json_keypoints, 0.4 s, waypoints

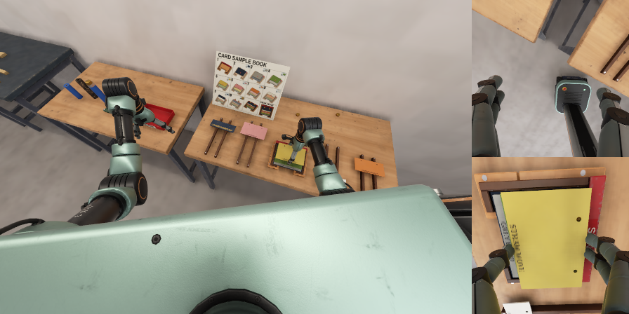R 468 -348 911, 0 0 -100, 91 -41 0, 96, tips 0 -59 145, 12 55 146, -12 55 147. L 566 306 1071, 0 0 -100, 0 -100 0, 126, tips 0 75 145, 12 -74 147, -12 -74 147. Base. Camera 116 -8 1660, 44 -5 -90, -12 -99 0
{"right": {"points": [468.2, -348.5, 1030.6, 415.1, -324.2, 910.7, 521.0, -372.4, 910.5], "thumb": [0.0, -58.7, 145.3], "index": [11.5, 54.9, 146.4], "middle": [-11.5, 54.7, 146.5]}, "left": {"points": [565.8, 305.6, 1191.2, 565.6, 232.5, 1071.2, 565.6, 378.6, 1071.2], "thumb": [0.0, 75.1, 145.4], "index": [11.5, -74.1, 146.5], "middle": [-11.5, -74.1, 146.5]}, "base": [0.0, 0.0, 0.000]}

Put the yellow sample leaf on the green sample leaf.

{"right": {"points": [466.8, -347.2, 1023.8, 421.3, -327.1, 903.4, 513.7, -369.2, 904.3], "thumb": [0.0, -47.6, 146.3], "index": [11.5, 47.5, 146.7], "middle": [-11.5, 46.3, 147.3]}, "left": {"points": [566.0, 305.3, 1191.2, 565.8, 232.4, 1071.1, 565.8, 378.5, 1071.3]}, "base": [0.0, -0.1, 0.000]}
